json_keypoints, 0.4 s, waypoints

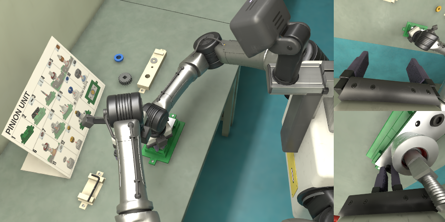R 469 -175 69, 0 0 -100, -85 -53 0, 12. L 492 6 399, 4 -8 -100, -29 -96 6, 94. Base. Camera 319 497 1285, 9 -55 -83, -100 -6 -6
{"right": {"points": [468.5, -174.9, 189.3, 482.5, -166.5, 69.4, 455.4, -183.4, 69.3]}, "left": {"points": [486.6, 15.2, 518.3, 475.2, -48.4, 402.2, 508.0, 60.5, 395.2]}, "base": [0.0, 0.0, 0.000]}

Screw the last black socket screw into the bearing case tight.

{"right": {"points": [481.8, -173.9, 189.2, 490.9, -177.1, 69.2, 472.2, -169.8, 69.3]}, "left": {"points": [486.6, 15.3, 518.4, 475.3, -48.3, 402.3, 508.0, 60.7, 395.3]}}
